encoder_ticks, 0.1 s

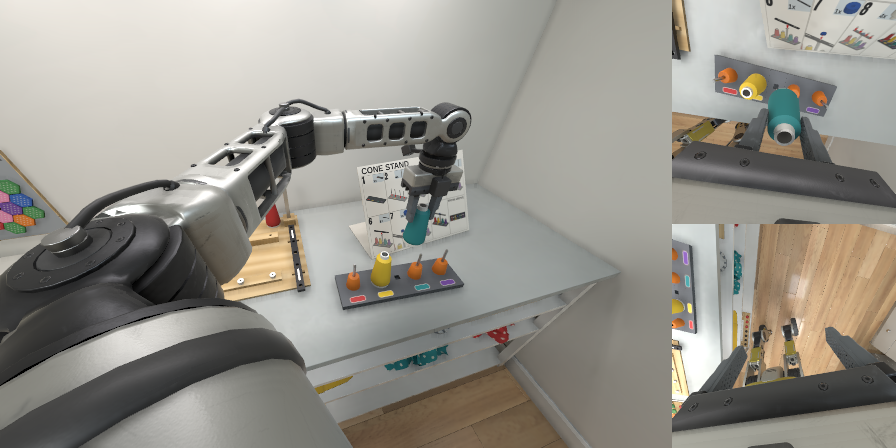R joints 125 42 -98 108 -60 97 -114, 374 -152 391, 0 0 -100, 0 -100 0, 110. L joints 94 42 -92 74 93 -92 95, 537 267 235, -1 0 -100, 88 -47 -1, 43. Torso joints 446. Base. Head 49 38. Camera 96 65 552, 51 60 -62, 76 -65 0
3474,2522,937,3274,1364,3155,754,110,3117,2523,1003,2895,3102,1002,3125,43,446,0,0,2048,2611,2481

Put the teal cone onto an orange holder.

3474,2521,937,3275,1365,3155,755,110,3091,2466,1002,2831,3088,1027,3117,37,446,0,0,2048,2610,2480
